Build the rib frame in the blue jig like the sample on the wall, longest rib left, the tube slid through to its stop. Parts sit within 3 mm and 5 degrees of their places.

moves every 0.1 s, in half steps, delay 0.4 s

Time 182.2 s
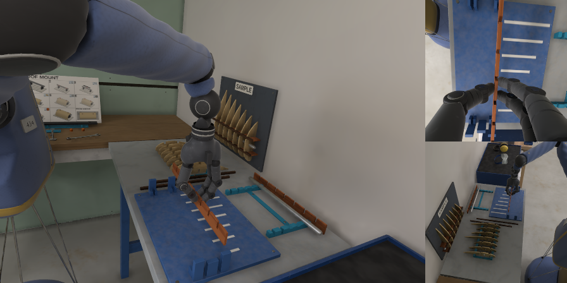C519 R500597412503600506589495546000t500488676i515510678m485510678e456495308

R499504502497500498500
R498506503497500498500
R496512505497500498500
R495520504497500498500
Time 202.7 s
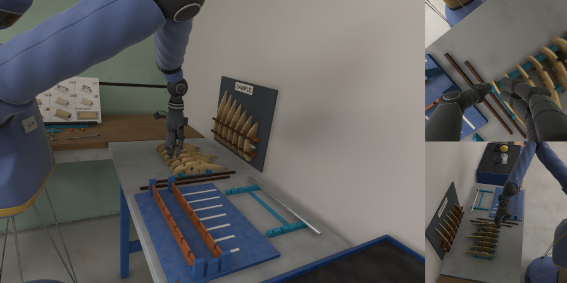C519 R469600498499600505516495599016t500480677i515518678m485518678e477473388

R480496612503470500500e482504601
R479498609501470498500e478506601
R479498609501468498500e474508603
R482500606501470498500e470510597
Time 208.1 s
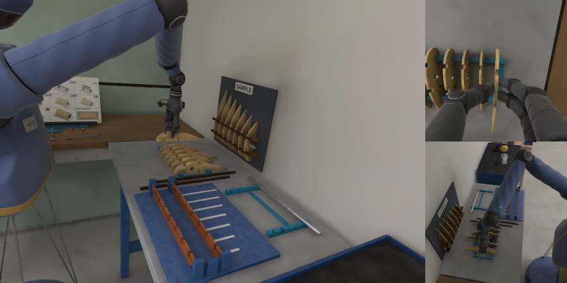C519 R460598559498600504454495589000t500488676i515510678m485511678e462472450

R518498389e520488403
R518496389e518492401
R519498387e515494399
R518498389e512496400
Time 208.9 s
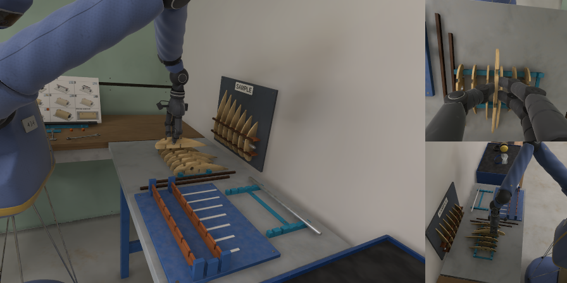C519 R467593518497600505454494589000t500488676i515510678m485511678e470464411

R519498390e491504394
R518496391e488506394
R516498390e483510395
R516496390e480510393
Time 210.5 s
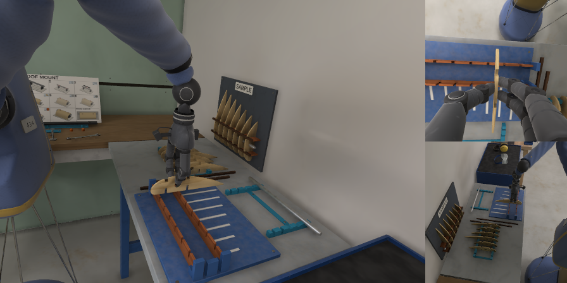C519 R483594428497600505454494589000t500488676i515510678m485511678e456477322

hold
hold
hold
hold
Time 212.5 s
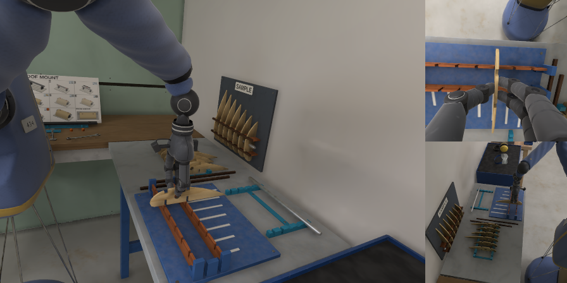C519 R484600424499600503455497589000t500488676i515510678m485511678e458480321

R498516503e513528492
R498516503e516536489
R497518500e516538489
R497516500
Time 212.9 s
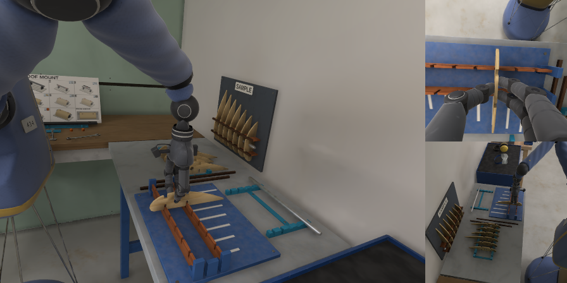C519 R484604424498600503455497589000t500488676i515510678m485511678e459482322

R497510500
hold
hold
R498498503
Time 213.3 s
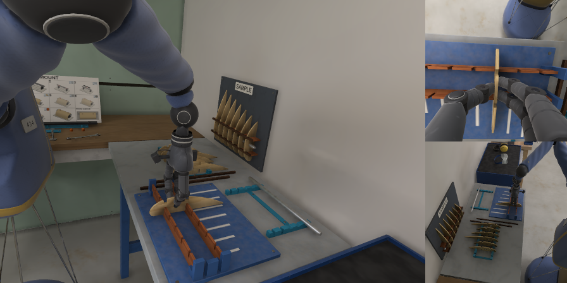C519 R484609424499600503455497589000t500488676i515510678m485511678e462487321

hold
hold
hold
Rt500511495i500491496m500491496
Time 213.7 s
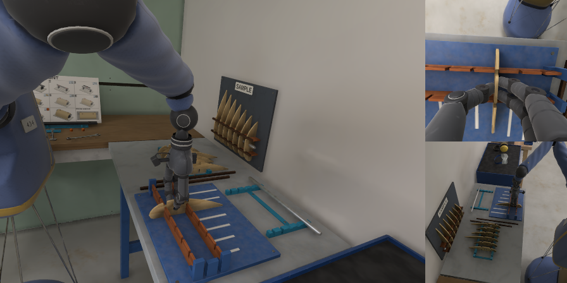C519 R484610424499600503455497589000t500488676i515510678m485511678e463489321

R497498500t500499500i500499500m500499500
Rt500498500i500501500m500501500
Rt500498500i500503500m500503500
Rt500497500i500504500m500504500
Rt500495500i500507500m500506500
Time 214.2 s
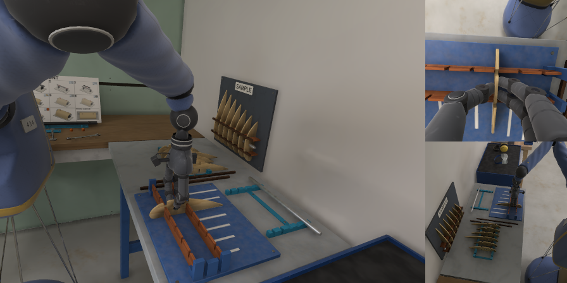C519 R484610424499600503455497589001t500488676i515511678m485511678e463489321

Rt500495500i500505500
hold
hold
hold
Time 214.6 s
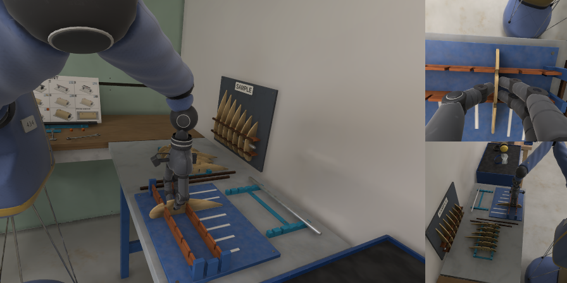C519 R484610424499600503455497589007t500484676i515514678m485514678e463489321

R499486502
R499466502
R495450506
R493444517
R492456534e499474524
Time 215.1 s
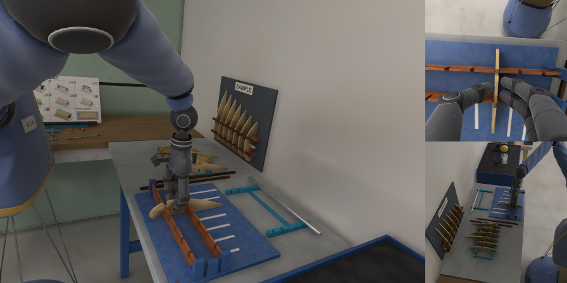C519 R484610424499600503455497589016t500480676i515518678m485518678e463489321

R492476554e514474545
R487492575e527480565
R484496593e538484580
R483498604e540484591
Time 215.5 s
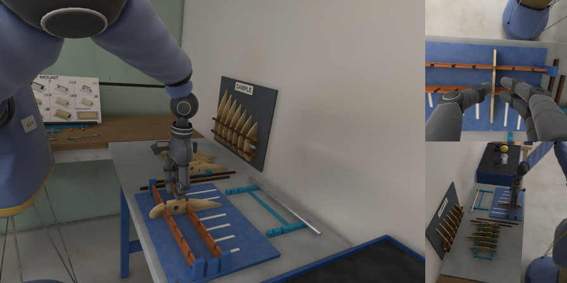C519 R483602425499600503455497589016t500480676i515518678m485518678e461485321

R482498609e538486597
R481498610e533490597
R481496610e530494597
R481498610e529496599
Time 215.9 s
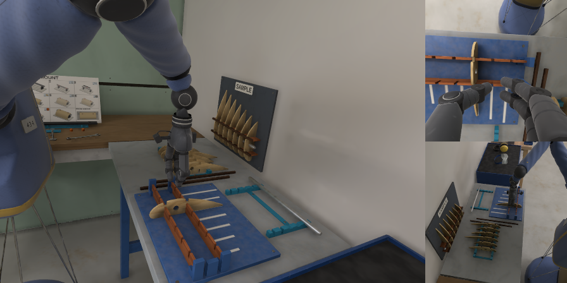C519 R481599442499600502455497589016t500480676i515518678m485518678e466480335

R481498610e525498598
R481498610e522500598
R481496610e518502597
R482498609e513504597
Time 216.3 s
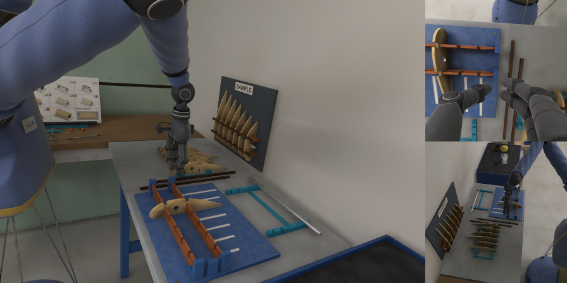C519 R478599465499600502455498589016t500480676i515518678m485518678e473476358

R482500609503500500500e509506596
R482498609e506506596
R481498610e502508598
R481498610502498501500e498510600
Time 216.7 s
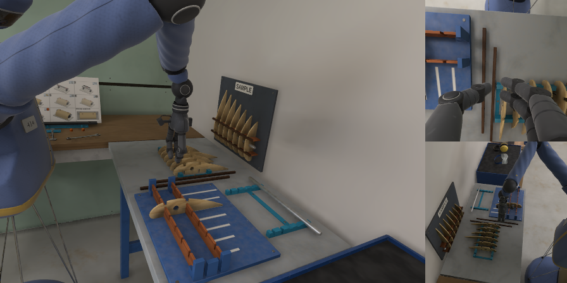C519 R474600488498600502455497589016t500480676i515518678m485518678e477474380

R481498610e495510598
R481498610e490512597
R481500610e488516598
R482498606e484516593
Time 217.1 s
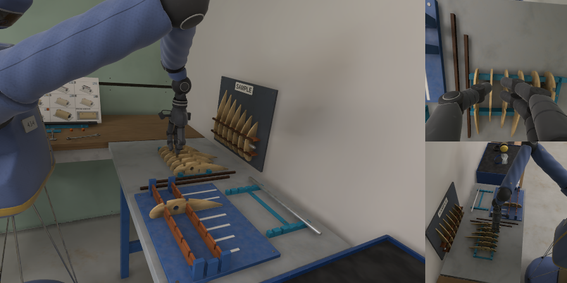C519 R471600511498600503455497589016t500480676i515518678m485518678e478475402

R482496599e481512586
R485502584e485516574
R489512566503500500500e489518559
R491520543e496522539
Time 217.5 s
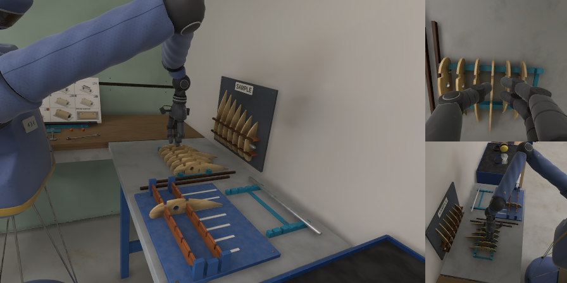C519 R467600534497600503454496589016t500480676i515518678m485518678e475477424

R495524521
R497516508
hold
R497500500
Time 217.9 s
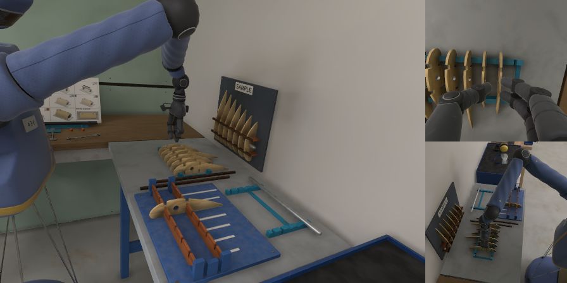C519 R465602550497600503454496589016t500480676i515518678m485518678e471479440

hold
hold
hold
hold
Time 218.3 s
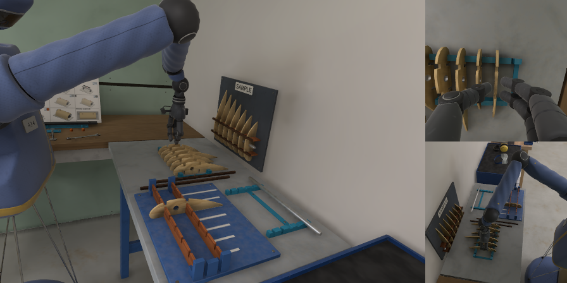C519 R465605552497600504454495589016t500480676i515518678m485518678e472482443

hold
R498498499
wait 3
R496504502
R495512504498500499500
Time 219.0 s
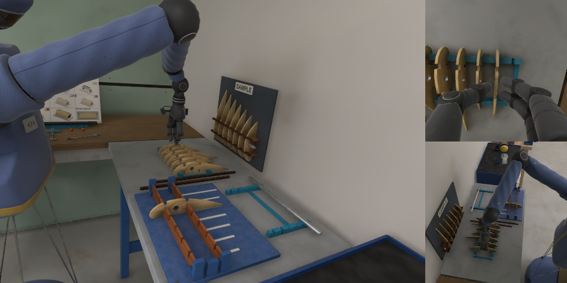C519 R465605551497600504454495589016t500480676i515518678m485518678e472482443

R496516502
R496516502
R497516500
R497518500
R497516500
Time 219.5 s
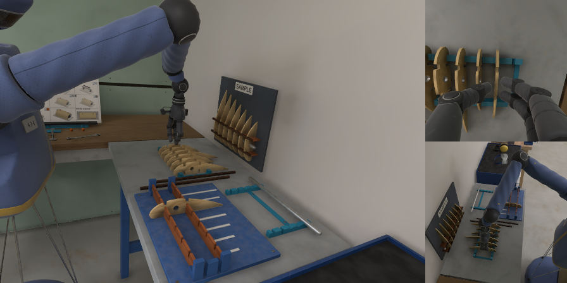C519 R465606552498600504454496589016t500480676i515518678m485518678e472482444

R497512500
hold
R497500500
hold
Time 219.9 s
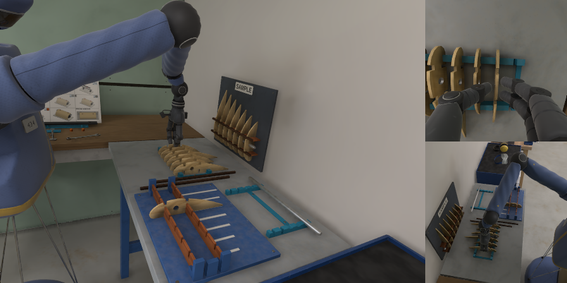C519 R464610552498600503454496589016t500480676i515518678m485518678e473485445

hold
R499498502t500504500i500496500m500496500
Rt500505500i500495500m500495500
Ri500495500m500495500
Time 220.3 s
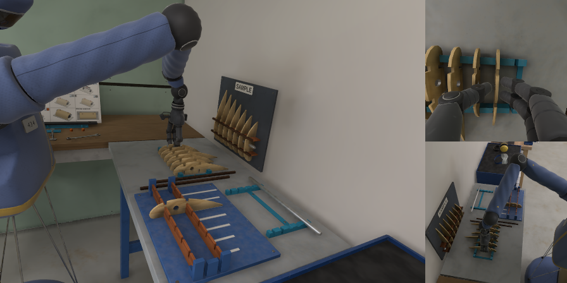C519 R464612552498600503454496589016t500480676i515518678m485518678e473486445

Rt500505500i500495500m500495500
Rt500505500i500495500m500495500
Rt500505500i500495500m500495500
Rt500503499i500497499m500497499
Rt500512494i500491495m500491495
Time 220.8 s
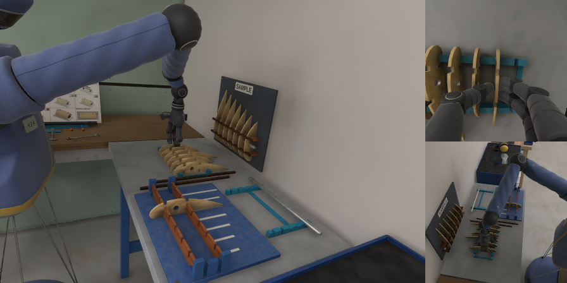C519 R464612552498600503454496589007t500484676i515514678m485514678e473486445

Rt500520489i500484492m500485492
Rt500522488i500483492m500483492
R497494500i500482492m500483492
R497480500
R497460500
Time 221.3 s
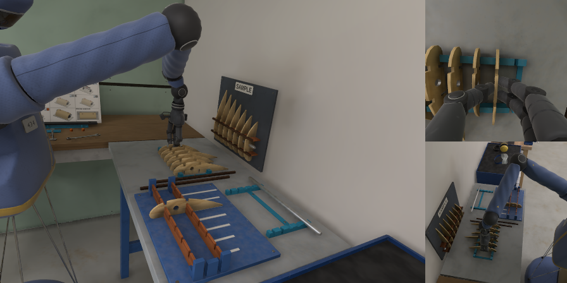C519 R464612552498600503454496589003t500487677i515512679m485512679e473486445

R498436499e486464489
R499424492e483454480
R503428472
R507444450
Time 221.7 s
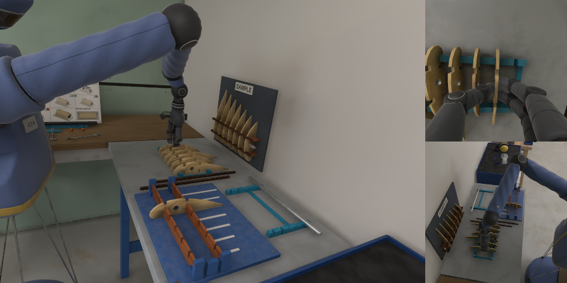C519 R464611552498600503454496589000t500489676i515511678m485511677e473485445

R515466429
R517486413e519488417
R519496400e522492407
R519496390e520492398
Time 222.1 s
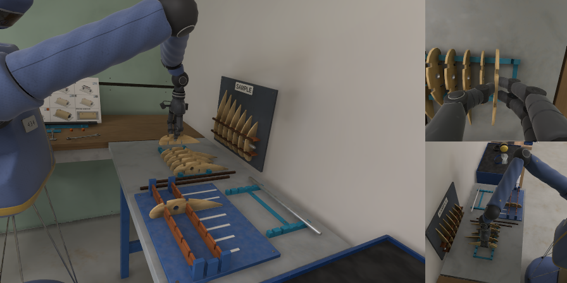C519 R465597549498600504454496589000t500489676i515511678m485511677e470477440

R519498387e518496394
R520498388e514498393
R522500389e510500393
R522498389e504500394
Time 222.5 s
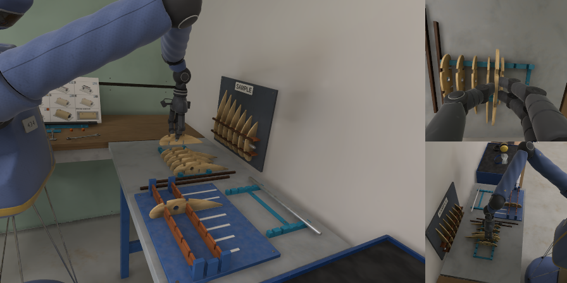C519 R469593532498600504454496589000t500489676i515511678m485511677e474473422

R520498388e501502391
R519496390e496504390
R519496390e492506392
R522498389e488508392
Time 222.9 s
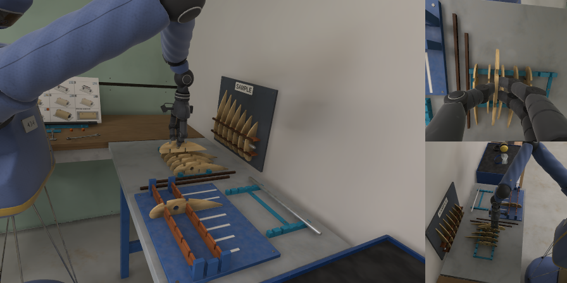C519 R473593508498600504454495589000t500489676i515511678m485511677e476472399

R522498389e485510392
R521498391e481512391
R521498391e477514393
R522496389e471516391
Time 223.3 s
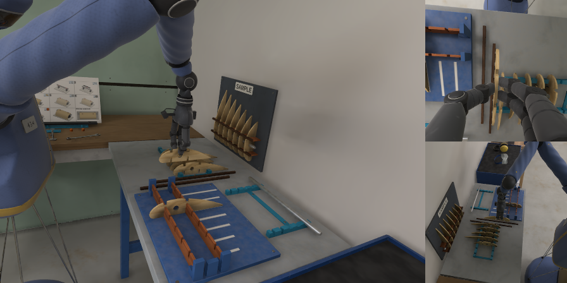C519 R478593487498600504454495589000t500489676i515511678m485511677e475472376

R520496388e468518392
R520496388500500500500e462522393
R521498391e462526400
R521498391e460530403
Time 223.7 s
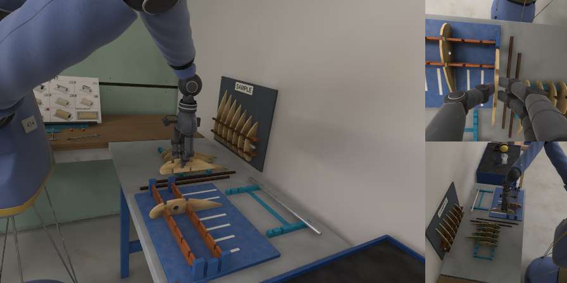C519 R483593464498600504454495589000t500489676i515511678m485511677e471474353

R522496389e458530409
R521496391e455532412
R519496397e457532421
R516500407497502500500e463534433
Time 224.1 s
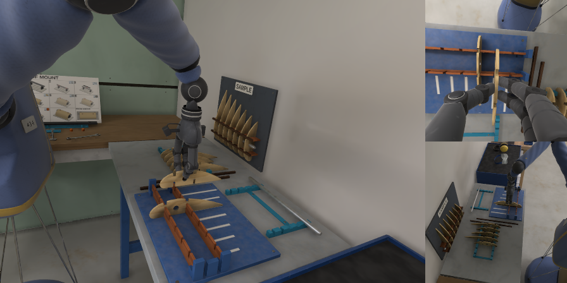C519 R488593437498600505454494589000t500489676i515511678m485511677e463479330

R513510428e474532448
R509522447e485530464
R506526472
R500524490
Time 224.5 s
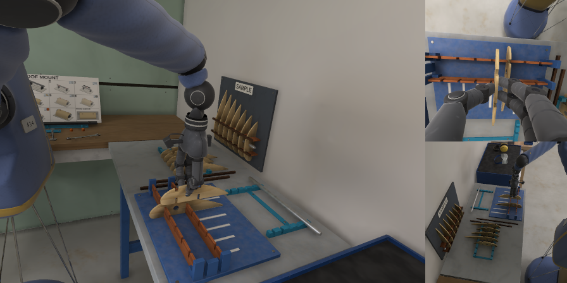C519 R493593414497600505454494589000t500489676i515511678m485511677e453485311

R497512500
hold
hold
R497498500
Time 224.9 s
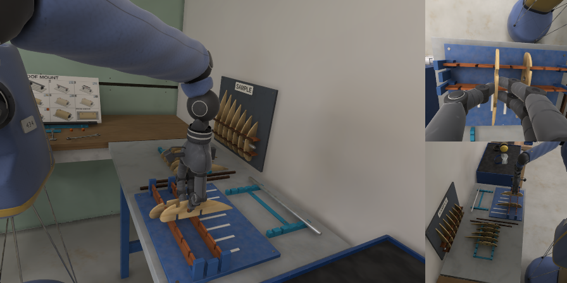C519 R495597402497600505455494589000t500489676i515511678m485511677e449491303

hold
hold
hold
hold
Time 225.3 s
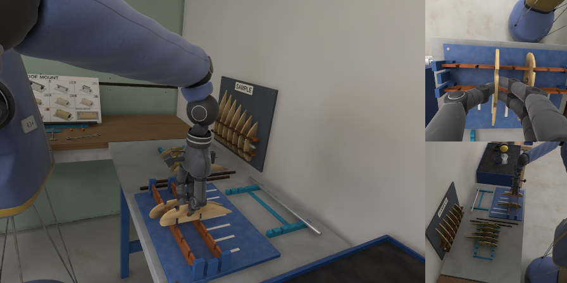C519 R495599402497600504455495589000t500489676i515511678m485511677e449492303

hold
R498496503
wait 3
R496502502
R496508502
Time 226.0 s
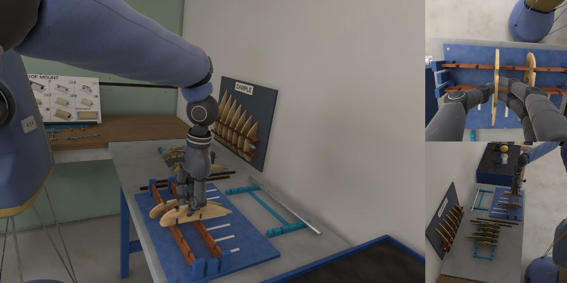C519 R495599402497600504455495589000t500489676i515511678m485511677e449492303

R497512500
R497516500
R497518500
R496518502
R496516502
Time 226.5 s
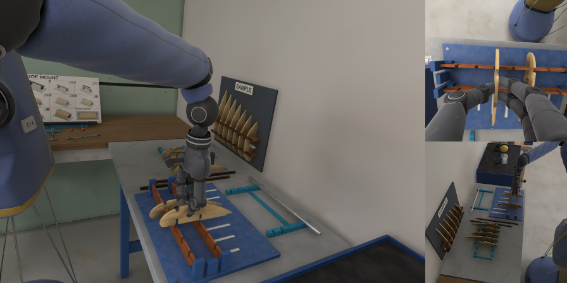C519 R495600402497600504455495589000t500489676i515511678m485511677e450492303

R497516500e502508497
R499516502
R499516502501500498500
R499516502
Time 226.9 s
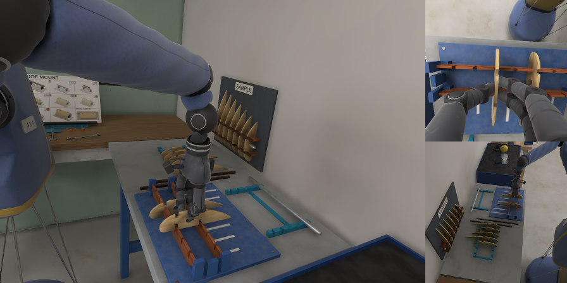C519 R495604402497600504455495589000t500489676i515511678m485511677e451495303

R497510500
hold
R496498502
hold
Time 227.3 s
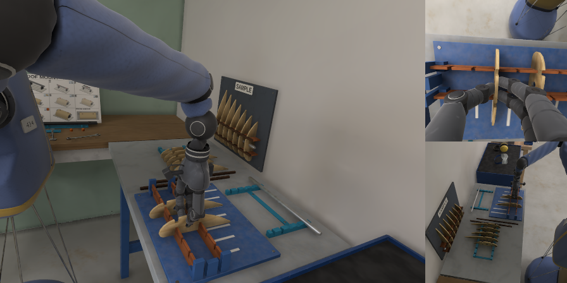C519 R495608402497600504455495589000t500489676i515511678m485511677e452496303

hold
Rt500515493i500486494m500487495
Rt500505498i500495498m500495498
Rt500499500i500501500m500501500
Rt500498500i500502500m500502500
Rt500497500i500503500m500503500
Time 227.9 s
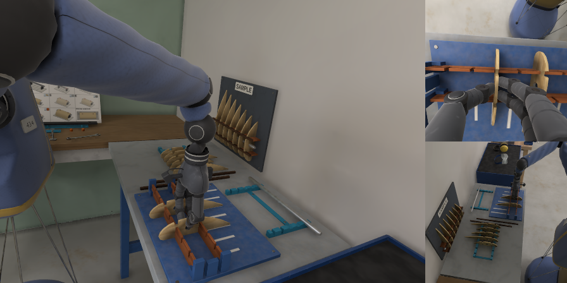C519 R495610402498600504455495589000t500489676i515511678m485511677e452497303

Rt500496500i500504500m500504500
Rt500495500i500505500m500505500
hold
hold
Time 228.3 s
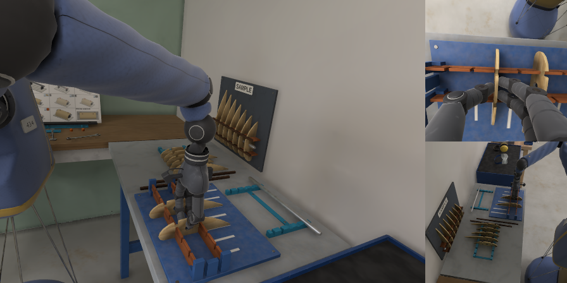C519 R495610402498600504455495589004t500486676i515512678m485513678e452497303

Rt500499500
R499494502i500501500
R499476502
R498458503
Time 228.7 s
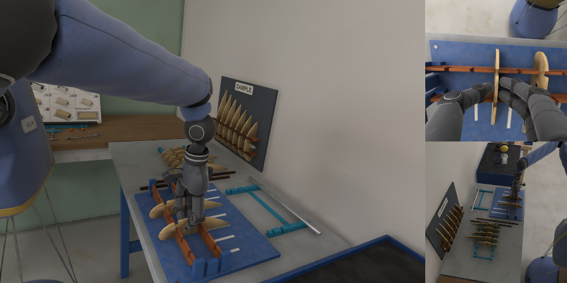C519 R495610402498600504455495589013t500481676i515517678m485517678e452497303

R495446514e491476506
R493450527
R488466546
R487484565
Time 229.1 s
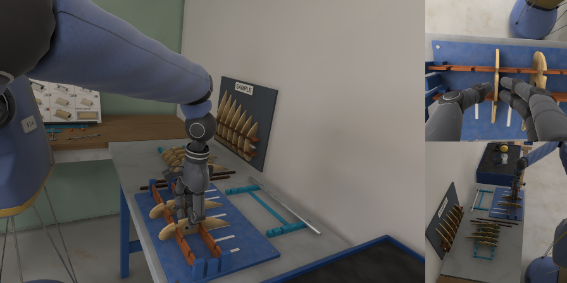C519 R495607402498600504455495589015t500481676i515518678m485518678e452496302

R484496585e540472567
R481498600e545470580
R476498609e547474587
R476496609e545480588
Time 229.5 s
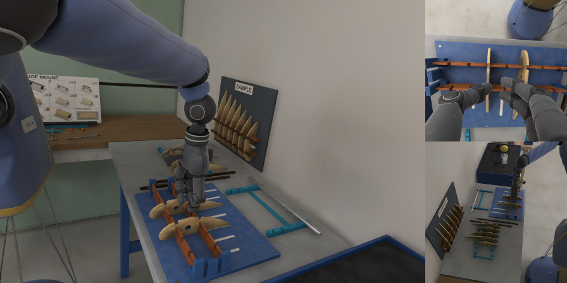C519 R494599407498600505455495589015t500481676i515519678m485518678e452491306

R476496609e542482591
R479496609500500500500
R478498611
R478498611e536492593
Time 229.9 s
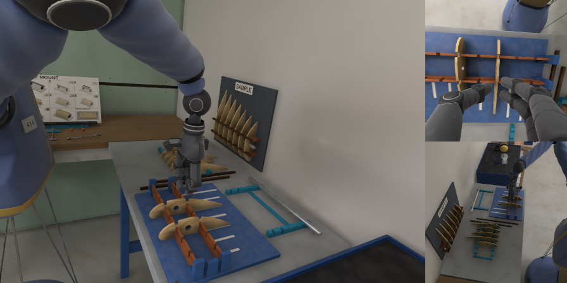C519 R490599429498600503455496589015t500480676i515519678m485518678e461484323

R476498609e530492594
R476496609e527492595
R476498609e525496598
R478498611e522500598
